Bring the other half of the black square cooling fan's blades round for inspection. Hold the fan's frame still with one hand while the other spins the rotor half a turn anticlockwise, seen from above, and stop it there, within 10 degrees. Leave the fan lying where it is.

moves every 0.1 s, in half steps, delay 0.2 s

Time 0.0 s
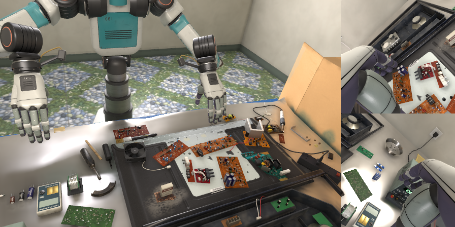C537 R426609373500600500537500407093t515490622i521603619m504605623r487605619l472601598e350589435 L543622419500600500463500593093t515510622i521397619m504395623r487394619l472398598e558617509

hold
Rt507504501i500503499m500501500
Rt534523501i501509496m500510498r500504498
Rt556553489i503523487m500522492r498514493l497504497
Rt551578469i505529479m500531485r497523486l494509493
Rt515586455i504526478m501534477r496529478l491515487
Rt485565462r497520483l492515485
Rt480533481i501503497m500509492l495506494
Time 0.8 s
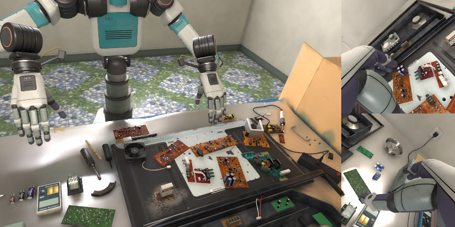C537 R426609373500600500537500407063t578553604i525630603m504632612r485624609l467608594e350589435 L543622419500600500463500593093t515510622i521397619m504395623r487394619l472398598e558617509

Rt487510496r499505495l498502498
Rt496496506i501492508m500475518r500493506l499499501
Rt491489513i503488511m500423521r502450524l502478515
Rt483483515i502478516m501392487r506404505l511438515
Rt478485511i502483512m501411457r508404471l518420490
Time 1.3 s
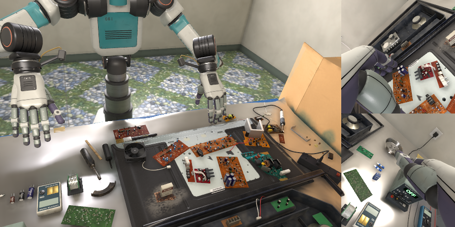C537 R427609373500600500537500407025t559600579i527636597m504643605r483639596l461618584e350589435 L543622419500600500463500593093t515510622i521397619m504395623r487394619l472398598e558617509

Rt482489505i500489507m501457459r500438455l516437469
Rt489496500i500493504r500478469l511471469
Rt497497501m500497491r502494484l506492481
Rt500497501m500499493
Rr501500495l501499494 Lm500501500
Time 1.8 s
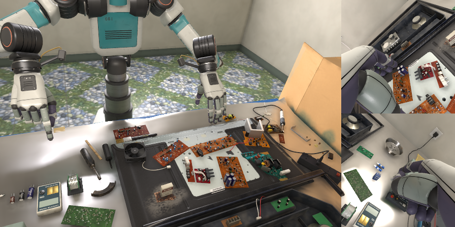C537 R427609373500600500537500407000t533581594i529614614m505530581r490528577l479531574e350589435 L543622419500600500463500593093t515510622i521397619m504395623r487394619l472398598e558617509

Ri500499500m500500498r500500497l502500498 Li498500500m500515501r500508502l500502501
Rt500499500l501500498 Li496500500m500539494r500536501l501519507
Li495500500m501557477r501558485l504543503
Lm502550466r503560464l509560482
Rl501500500 Lm502529471r504538462l509548467
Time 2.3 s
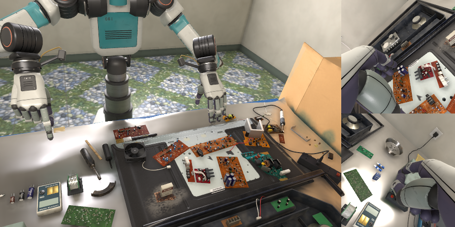C537 R427609373500600500537500407000t533578595i529610616m505529574r492526569l481528565e350589435 L543622419500600500463500593090t515510622i519397619m504412623r487407622l472404601e558617509

Lr503516473
Lm501503494r501502490l502505487
Lr500501495l502502494
R506504510500498500500 L490502499499500503500t500499500i500501500r500501497
R518510527500492500500 L475508496499502505500t500488502i500510503m500501497r500502496l501501496
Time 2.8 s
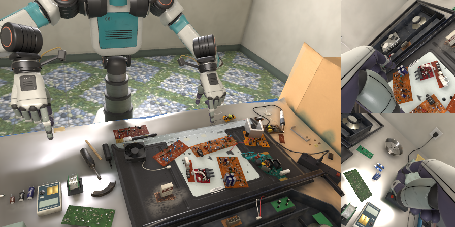C537 R427609373500600500537500407000t533578594i529610616m505529574r491526568l481528564e350589435 L543622419500600500463500593065t515510622i516397619m506463588r491468581l481467574e558617509

R533522545500486500500 L452514493498504508500t500498500i500501500m500500499r500500498l501500499
R548532562500482500500 L434522490495504512500t500493501i500505501m500500499r500500498
R554542573500478500500 L427530489495504515500t500503499i500497499m500500501r500499500
R553548576500476500500 L422534490496506516500t500503499r500501500
R551554572500478500500 L424536489494506517500r500501500
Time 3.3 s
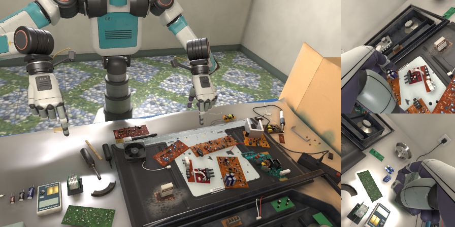C537 R434614382500600500545500411000t533578594i529610615m505529574r491526568l481528564e350592436 L533625418493600498466500594057t515504623i516401620m507464586r491469578l482468570e553621507

R552560569502478499500 L426540488494506517500r500500499
R550564566502476499500 L429548490496506516500r500500499
R546570563500476500500 L432552491496506516500
R543576558500478500500 L435556492494506517500
R540580553500478500500 L439560491493504516500
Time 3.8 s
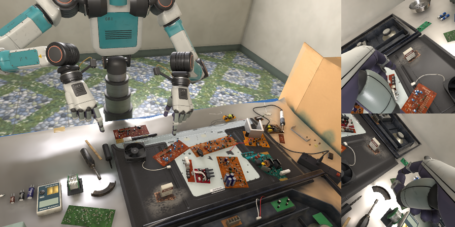C537 R449632404500600500566500425000t533578594i529610615m505529574r492526568l481528564e355603440 L510638414476597494472499596060t515507622i516399619m507464587r491469578l482468570e540632509

R533578545500478500500 L449560492495504515500
R527574538499480498500 L458558495496504514500
R519560528501484497500 L469548495495504512500
R511544519502490499500 L479536496496504509500
R506526510500494500500 L488520500
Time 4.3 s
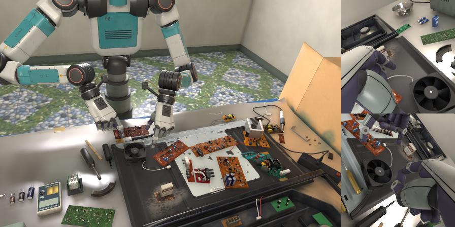C537 R458652416500600500579500439000t533578594i529610615m505529574r492526568l481528564e358612444 L496653411463593491476499597060t515507622i516399619m507464587r491469578l482468570e532638513

R504510502 L497508502
R500500500
hold
hold
hold
hold
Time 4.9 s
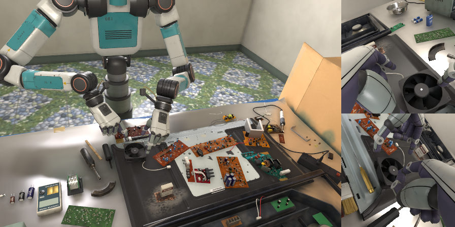C537 R460658418500600500582500443000t533578594i529610615m505529574r491526568l481528564e358615446 L492658411459591490477500597060t515507622i516399619m507464587r491469578l482468570e530639515

L500498500
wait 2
R503500501 L496512500
R506502503 L493526500
R510502506e509502495 L489534497
R513504506 L486536496
R513506506 L487530498
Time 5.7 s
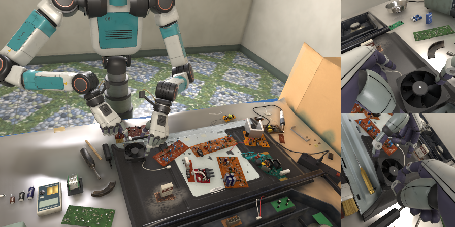C537 R461659419500600500582500443000t533578594i529610615m505529574r491526568l481528564e359615446 L491662411459591491477500597060t515507622i516399619m507464587r491469578l482468570e529640516

R513506506 L491522501
R507502505 L496510500
hold
hold
hold
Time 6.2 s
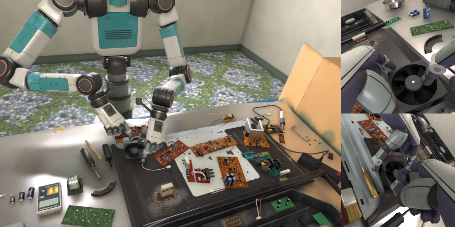C537 R464660420500600500582500443000t533578594i529610615m505529574r491526568l481528564e362617445 L489668410459591490477500597060t515507622i516399619m507464587r491469578l482468570e526641517

R506504503 Lt500496500
R510510506 Lt500493500i499503501
R510512506 Lt500490500i499506502
R509512504 Lt500495500i499508502
R506514503 Lt500495500i500504501
R504514502 Lt500497500
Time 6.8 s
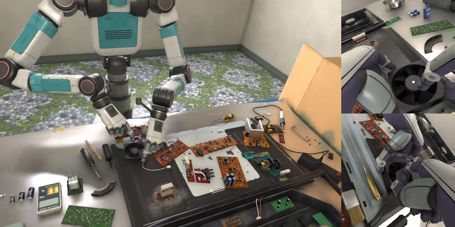C537 R466662421500600500582500443000t533578594i529610615m505529574r491526568l481528564e363618446 L489668410459591490477500597052t515500622i515402620m507464587r491469578l482468570e526641517

R501510502 Lt501489501i501508502m500501497r500501497l501500498
R500506500 Lt501483500i501516502m500502496r500501496l501501496
Lt501481499i501518502m500502496r500501496l502501496
Lt501480499i501519502m500502496r500501496l502501496
Li500517502m500502496r500501496l501501496
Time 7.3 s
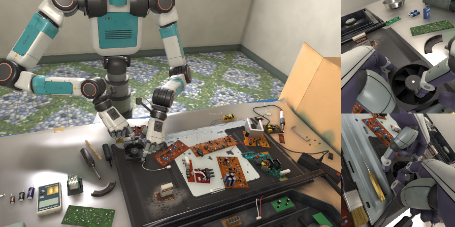C537 R467665421500600500582500443000t533578594i529610615m505529574r492526568l481528564e365620447 L489668410459591490477500597047t515498622i515406621m507465584r492470576l482468567e526641517

Lm500501496r500501496l501501496
R500500500 Lt500480499m500501496r500501496l501501496
R500508500 Lm500501496r500501496l501500497
R500514500 L500502500m500501496r500501496l500500497
R498514501 Lm500501496r500501496
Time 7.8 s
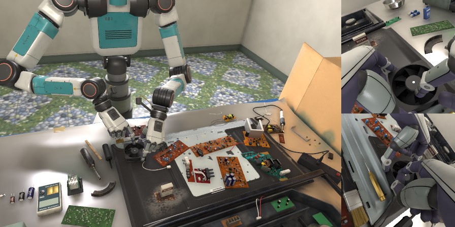C537 R467666421500600500582500443000t533578594i529610615m505529574r491526568l481528564e365620447 L489668410459591490477500597046t515498622i515407622m507467578r492471570l484470561e526641517

R497512499 Lm500501496r500500496l500499498
R496510498
R495504499 Lm500500497r500500497
R489500497
R487498494
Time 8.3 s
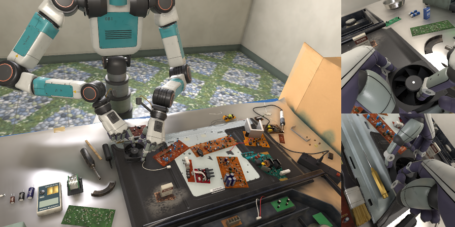C537 R466669421500600500582500443000t533578594i529610615m505529574r491526568l481528564e364621448 L489668410459591490477500597045t515498622i515407622m507469572r492472566l483469557e526641517

R487500489
R485500486
R487498482
R492498482
R495500480
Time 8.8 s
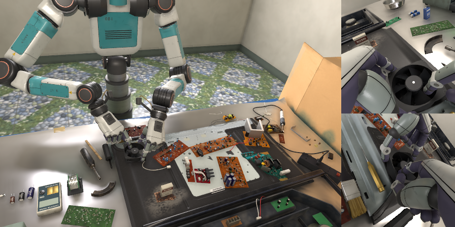C537 R462669418500600500582500443000t533578594i529610615m505529574r491526568l481528564e361618448 L489668410459591490477500597045t515498622i515407622m507468571r492472565l483469557e526641517

R497500479
R502498480
R507498480
R511500482
R514500485
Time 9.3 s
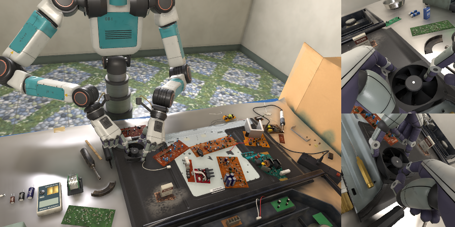C537 R462669413500600500582500443000t533578594i529610615m505529574r491526568l481528564e361617446 L489668410459591490477500597045t515498622i515407622m507468571r492472565l483469557e526641517

R515500486
R515500489
R517500493
R517500497
R513500499
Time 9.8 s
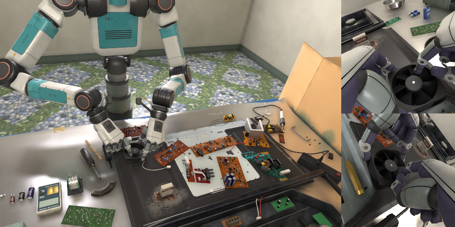C537 R465669409500600500582500443000t533578594i529610615m505529574r491526568l481528564e366618444 L489668410459591490477500597045t515498622i515407622m507468571r492472565l483469557e526641517

R509502499
R507502500
hold
R503500501
hold
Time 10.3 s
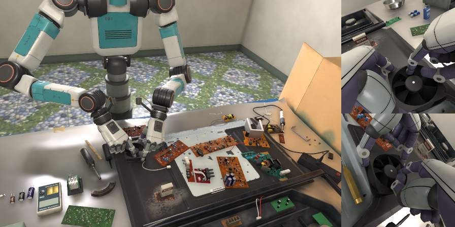C537 R469670408500600500582500443000t533578594i529610615m505529574r491526568l481528564e369620443 L489668410459591490477500597045t515498622i515407622m507468571r492472565l483469557e526641517

R500492500
R498484501
R500478500
R500478500
R500484500
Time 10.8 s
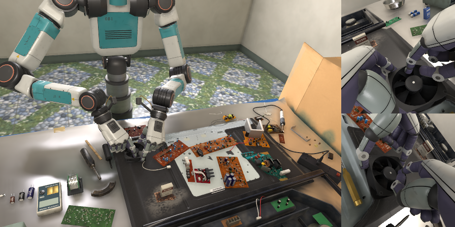C537 R469668408500600500582500443000t533578594i529610615m505529574r491526568l481528564e369619443 L489668410459591490477500597045t515498622i515407622m507468571r492472565l483469557e526641517

hold
hold
hold
R498500501
hold
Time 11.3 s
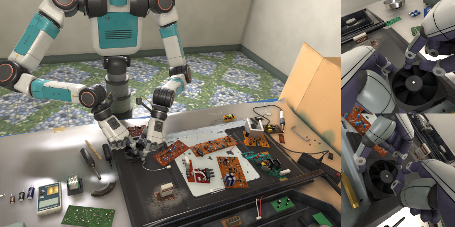C537 R469665408500600500582500443000t533578594i529610615m505529574r491526568l481528564e369618442 L489668410459591490477500597045t515498622i515408622m507468571r492472565l483469557e526641517

R497498499
Li501515501m500499499r500499498
hold
R503500501
L504500502
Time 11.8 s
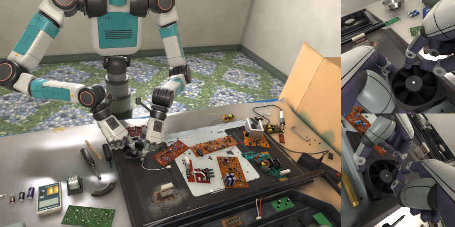C537 R468665408500600500582500443000t533578594i529610615m505529574r491526568l481528564e368618442 L489668410459591490478500597045t515498622i515407622m507468570r492472565l483469557e526641517

R503500501 L503500501
hold
R498496501 L498500501t500485500i501511502
R498486501 L498500501t500496500i500503500r500500499
R497474502 Lt500501500i500501500r500501500
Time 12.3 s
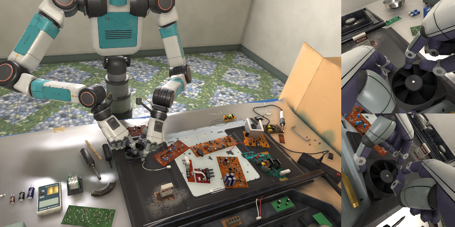C537 R469665408500600500582500443000t533578594i529610615m505529574r491526568l481528564e369618442 L489668410459591491477500597045t515498622i515407621m507467570r492471564l483469557e526641517

R492460507e489480488 Li500501500r499500500
R485450511 Lt500501500i499500500r500500499
R480450514 Lt500501500i500499500r500500499
R476454519 L501496502t500503500i500498499
R469456523 L505480501t499510500i500495499m500499506r500500503l500500502
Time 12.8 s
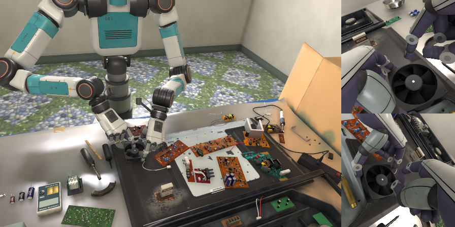C537 R467655410500600500582500443000t533578594i529610615m505529574r491526568l481528564e365613440 L489668410459591491477500597048t516499622i515405621m507467570r492471565l483469557e526641517

R467458524 L512460505t499510500i500494499m500498509r499499506l500500509
R467464524 L524436509i500495499m500498509l499500506
R467470524 L537420516t500502500m500497508l499499509
R474476520 L548416523i500498500m500498507r500498505
R482484513 L553420527m500499506r500498505l500499506
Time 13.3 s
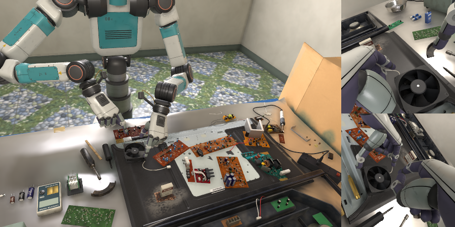C537 R459645415500600500582500443000t533578594i529610615m505529574r492526568l481528564e358608441 L492660411459591490477500597062t515510622i515398619m507466578r492471571l483469563e529640516

R491492505 L549438525m500500504r500499503e548476507
L536460518r500500502e537480508
L519480510r500500502l501499502
Lm500499501
hold
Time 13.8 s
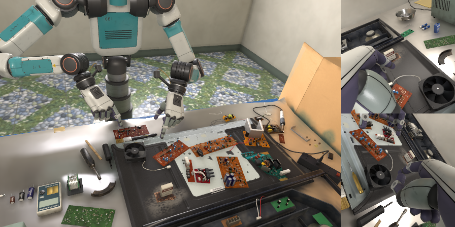C537 R455641418500600500582500443000t533578594i529610615m505529574r491526568l481528564e353605442 L505642418459591490477500597064t515510622i515397619m507464586r492469577l482468569e541634518

hold
L498500501
hold
R499498503
L499500503
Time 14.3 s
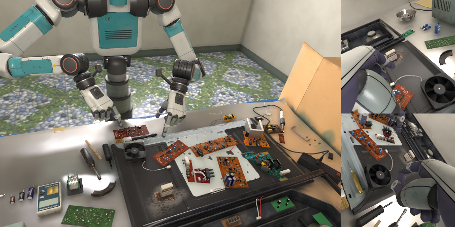C537 R455641418500600500582500443000t533578594i529610615m505529574r492526568l481528564e353605442 L505641418459591491477500597065t515510622i515397619m507463587r492469578l482468571e542633518

R501498502
hold
hold
hold
hold
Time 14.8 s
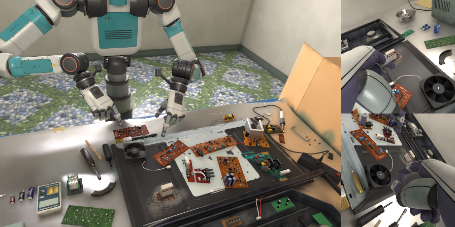C537 R455641418500600500582500443000t533578594i529610615m505529574r491526568l481528564e353605442 L505641418459591490477500597065t515510622i515397619m507463587r492469578l482468571e542633518

hold
L499498503
R499500498 L499500498
hold
hold
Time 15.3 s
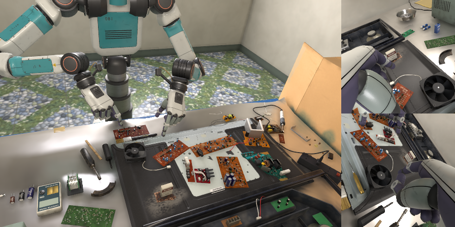C537 R455641419500600500582500443000t533578594i529610615m505529574r491526568l481528564e353605442 L505641419459591490477500597065t515510622i515397619m507463587r492469578l482468571e542633519

hold
hold
hold
hold
hold
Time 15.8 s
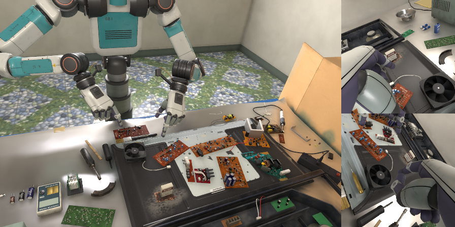C537 R455641418500600500582500443000t533578594i529610615m505529574r491526568l481528564e353605442 L505641418459591491477500597065t515510622i515397619m507463587r492469578l482468571e542633518

hold
L500498500
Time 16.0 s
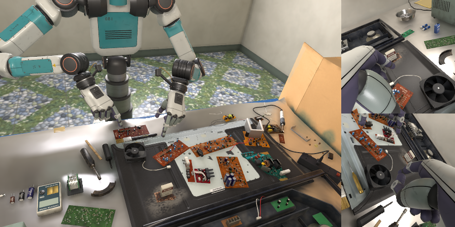C537 R455641418500600500582500443000t533578594i529610615m505529574r491526568l481528564e353605442 L505641418459591491477500597065t515510622i515397619m507463587r492469578l482468571e542633518

done
